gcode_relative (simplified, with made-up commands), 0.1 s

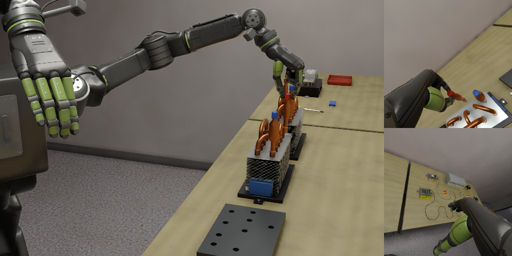R 423 55 379, 0 0 -100, 100 0 0, 96, tips 15 -12 123, 21 106 124, 4 106 125, -13 107 122, -28 104 102. L 266 766 283, 2 0 -100, -86 -50 -2, 3, tips 15 -36 124, 15 -62 125, 7 -45 63, -10 -42 56, -22 -42 51. Base. Camera 1156 -205 610, -77 56 -31, 59 81 0

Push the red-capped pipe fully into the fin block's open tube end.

T2 G91 G1 X-21.7 Y10.9 Z0.9 A-0.2 B-0.1 C1.3 S0.0
